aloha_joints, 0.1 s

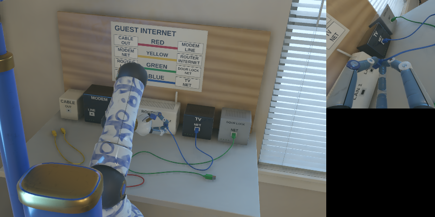R joints 3 52 24 105 -113 79 -49, 648 -71 92, 59 -75 -29, -41 4 -91, 6, tips 0 -15 146, 7 7 144, -3 7 143. Torso joints 506. Base. Camera -609 -237 848, 87 12 -47, 16 -99 4
[0.058, 0.907, 0.410, 1.824, -1.967, 1.374, -0.860, 0.04, 0.000, -0.015, 0.146, 0.007, 0.007, 0.144, -0.003, 0.007, 0.143, 0.506, 0.000, 0.000, 0.000]

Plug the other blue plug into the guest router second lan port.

[-0.015, 1.021, 0.345, 1.699, -1.974, 1.492, -0.908, 0.14, 0.000, 0.011, 0.130, -0.018, -0.010, 0.123, 0.019, -0.011, 0.122, 0.506, 0.000, 0.000, 0.000]
